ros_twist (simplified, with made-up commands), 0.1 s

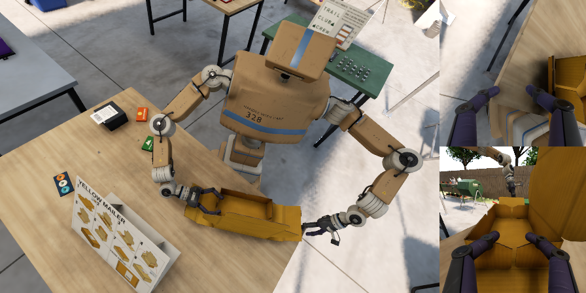R 451 -119 76, 1 99 -16, 100 -1 0, 45, tips 0 -31 146, 0 30 147. L 469 293 39, 22 -44 -87, 1 -89 45, 45, tips 0 31 146, 0 -31 146. Base. Camera 721 -194 952, -54 2 -84, -20 97 15

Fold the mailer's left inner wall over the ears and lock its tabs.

right_twist: {linear: {x: 0.000, y: 0.000, z: 0.000}, angular: {x: 0.00, y: 0.00, z: 0.00}}
right_gripper: {position: 0.051}
right_thumb: {thumb_x: 0.000, thumb_y: 0.000, thumb_z: 0.000}
right_index: {index_x: 0.000, index_y: 0.000, index_z: 0.000}
left_twist: {linear: {x: -0.003, y: -0.112, z: 0.114}, angular: {x: -0.53, y: -0.32, z: 0.20}}
left_gripper: {position: 0.046}
left_thumb: {thumb_x: 0.000, thumb_y: 0.000, thumb_z: 0.000}
left_index: {index_x: 0.000, index_y: 0.000, index_z: 0.000}
cmd_vel: {linear: {x: 0.000, y: 0.000}, angular: {z: 0.00}}
